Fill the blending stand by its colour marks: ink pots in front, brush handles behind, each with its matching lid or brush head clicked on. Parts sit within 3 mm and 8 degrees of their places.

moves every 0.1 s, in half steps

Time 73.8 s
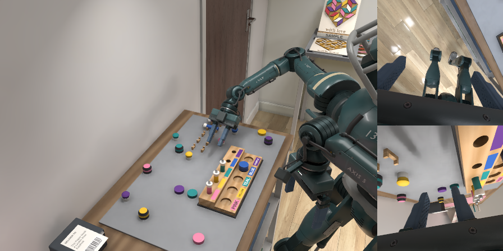C534 R517706524457570443581503442037e605647587 L562659396499600501472499596110e608620338

R491508546518528486500
R492506547516530485500
R491506546516530485500
R491506546516528482500
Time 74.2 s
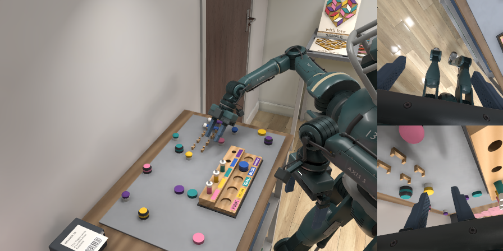C534 R515707534455581463567503426037e606645587 L562659396499600500472499596110e608620338

R494506546515528481500
R495506544513530482500
R493506543512530481500
R494506546510528480500
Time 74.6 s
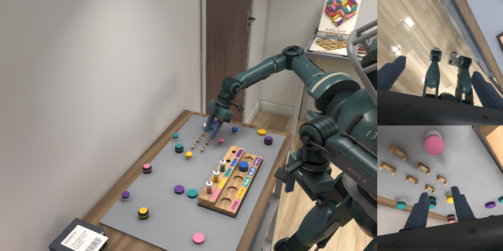C534 R513708544461590481549503413037e603645587 L562659396499600500472499596110e608620338

R495506544510528480500
R496504543510528480500
R496504543509528478500
R496504543506528478500
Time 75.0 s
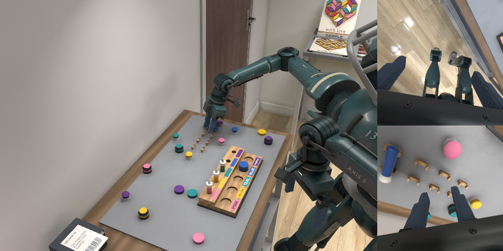C534 R512709554474596495529502404037e597646586 L562659396499600501472499596110e608620338

R498504541506528478500
R498504541505528477500
R496504540502528477500
R496504540502528477500
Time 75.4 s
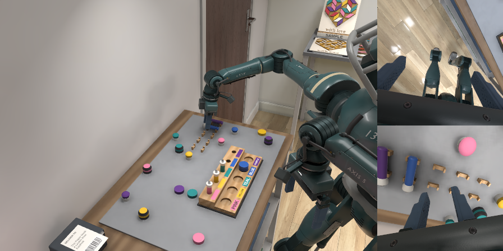C534 R512710563490600501507502400037e591647584 L562659396499600501472499596110e608620338

R498504541502528477500
R497504538500528479500
R499504537499528477500
R497504536498528479500
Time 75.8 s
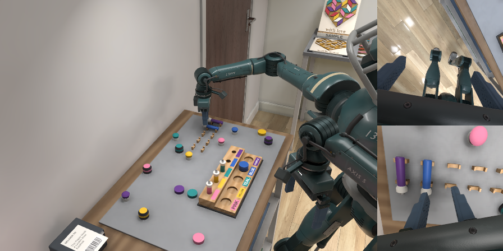C534 R512711571506600501488502401037e583649581 L562659396499600501472499596110e608620338

R496504534496528478500
R499506531495528479500
R500506524493528480500
R501508517493526480500e462502479
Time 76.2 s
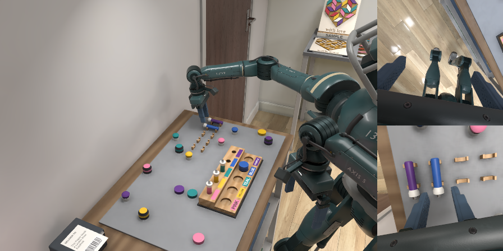C534 R512712578521597493467501406037e575651577 L562659396499600501472499596110e608620338

R501508511494522483500
R499504507497512492500
R500502503500504497500
hold
hold
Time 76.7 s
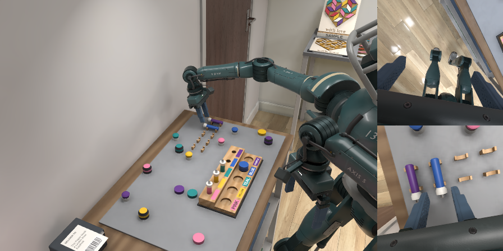C534 R512713579528595488457501410037e570652574 L562659396499600501472499596110e608620338

R500530500
R500556500
R500550500
R500530500
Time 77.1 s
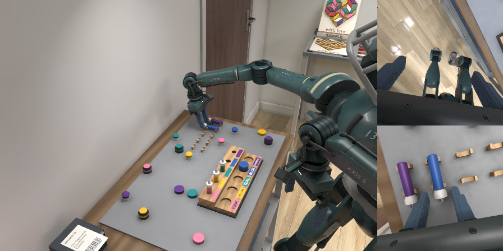C534 R512721579528595488457501410037e569654573 L561659396499600500472499596110e608620338

R501514499
hold
hold
R499500501500500500462
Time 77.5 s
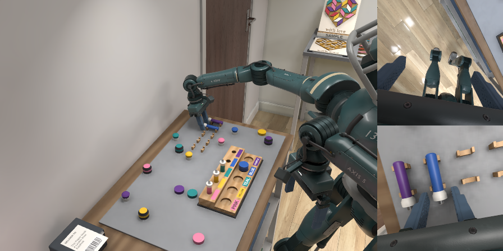C534 R512723579528595488457501410037e569655573 L562659396499600501472499596110e608620338

hold
R500500500
hold
hold
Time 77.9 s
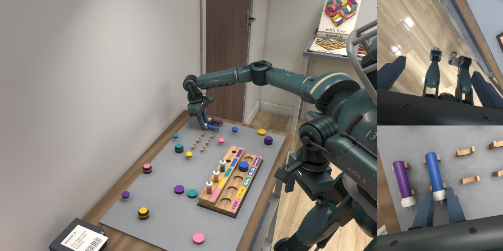C534 R512723579528595488457501410020e569655573 L562659396499600501472499596110e608620338

hold
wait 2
R500482500501496501500
R500466500503492506500
R500462494505484513500
